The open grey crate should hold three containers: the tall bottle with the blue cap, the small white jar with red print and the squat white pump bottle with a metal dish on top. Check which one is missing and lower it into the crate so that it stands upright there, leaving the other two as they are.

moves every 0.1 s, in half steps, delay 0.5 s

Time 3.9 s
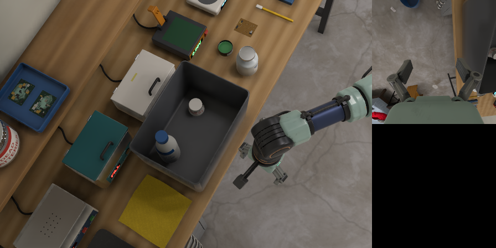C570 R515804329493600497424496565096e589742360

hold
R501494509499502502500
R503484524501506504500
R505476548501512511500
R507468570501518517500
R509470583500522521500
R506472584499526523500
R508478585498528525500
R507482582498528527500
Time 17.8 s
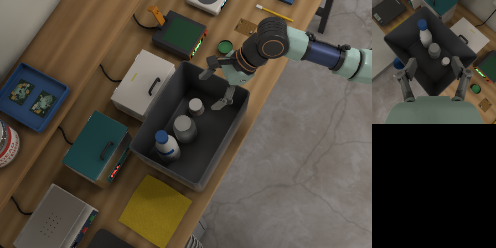C570 R485784376434571476466500594079e596764374

hold
hold
hold
hold
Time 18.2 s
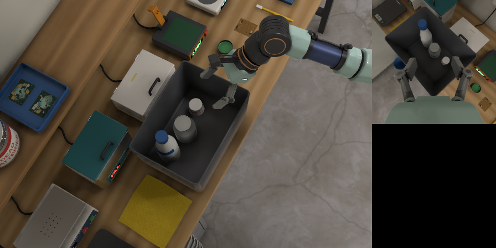C570 R485784376434571476466500594079e595764374

hold
hold
hold
hold
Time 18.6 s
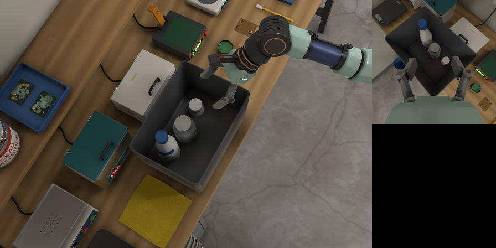C570 R485784375434571476466500594079e595764374

hold
hold
hold
hold
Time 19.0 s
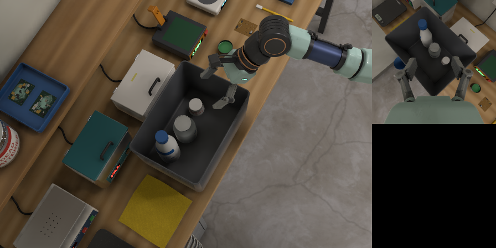C570 R485784375434571476466500594079e595764374

done
